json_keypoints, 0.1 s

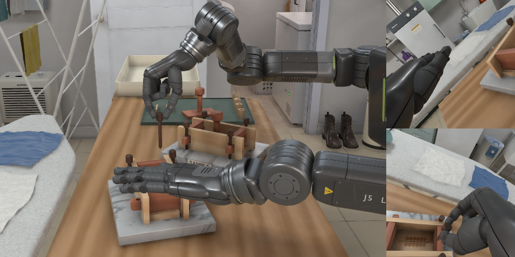R 645 -67 198, 14 27 -95, 94 -34 5, 3, tips 16 34 124, 16 59 125, 7 45 63, -10 43 56, -22 41 51. L 680 196 110, 39 -29 -87, -70 52 -48, 29, tips 55 -104 74, 26 -141 101, 4 -155 100, -17 -145 97, -40 -123 85. Base. Camera 806 837 506, -23 -91 -35, -97 25 0
{"right": {"points": [627.7, -99.3, 312.8, 634.3, -63.4, 197.9, 655.8, -71.2, 199.0], "thumb": [16.2, 33.8, 123.7], "index": [16.3, 58.8, 124.9], "middle": [6.8, 44.6, 63.1], "ring": [-10.0, 43.3, 55.6], "little": [-21.8, 41.5, 51.3]}, "left": {"points": [633.4, 230.4, 215.0, 663.0, 208.9, 98.1, 697.4, 183.0, 121.9], "thumb": [55.3, -103.9, 74.4], "index": [26.1, -140.7, 100.5], "middle": [4.1, -155.5, 99.9], "ring": [-17.4, -145.1, 97.1], "little": [-40.2, -122.7, 85.2]}, "base": [0.0, 0.0, 0.000]}

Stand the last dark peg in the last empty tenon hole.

{"right": {"points": [661.5, -51.9, 307.3, 668.0, -15.4, 192.8, 687.1, -21.2, 193.7], "thumb": [17.0, 44.6, 120.1], "index": [17.8, 47.2, 121.0], "middle": [6.8, 44.7, 63.1], "ring": [-10.2, 43.6, 55.3], "little": [-21.4, 41.5, 51.3]}, "left": {"points": [633.4, 230.2, 214.4, 662.8, 208.9, 97.3, 697.4, 182.8, 121.3], "index": [26.4, -143.5, 96.9], "middle": [4.0, -155.5, 99.8], "little": [-39.9, -122.3, 85.8]}, "base": [-0.1, 0.0, 0.000]}
